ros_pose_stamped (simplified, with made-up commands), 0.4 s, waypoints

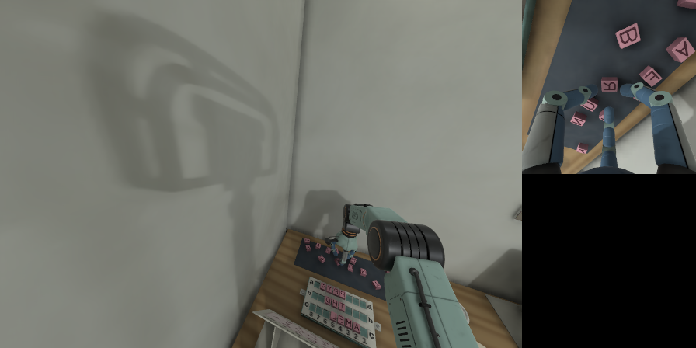R 595 -211 40, 0 0 -100, 90 -44 0, 38, tips 0 -27 147, 24 14 146, -23 13 146. Base. Camera 65 203 742, 90 -7 -44, -7 -100 0
pose: {position: {x: 0.5950, y: -0.2113, z: 0.0397}, orientation: {x: 0.849, y: 0.529, z: -0.001, w: 0.000}}
gripper: {position: 0.0379}
thumb: {thumb_x: 0.0000, thumb_y: -0.0273, thumb_z: 0.1467}
index: {index_x: 0.0237, index_y: 0.0138, index_z: 0.1464}
middle: {middle_x: -0.0227, middle_y: 0.0131, middle_z: 0.1461}
base: {forward: 0.0000, left: 0.0000, turn_left: 0.000}

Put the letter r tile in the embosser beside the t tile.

pose: {position: {x: 0.5948, y: -0.2123, z: 0.0220}, orientation: {x: 0.849, y: 0.528, z: -0.001, w: 0.001}}
gripper: {position: 0.0380}
thumb: {thumb_x: 0.0000, thumb_y: -0.0271, thumb_z: 0.1466}
index: {index_x: 0.0235, index_y: 0.0142, index_z: 0.1466}
middle: {middle_x: -0.0227, middle_y: 0.0132, middle_z: 0.1461}
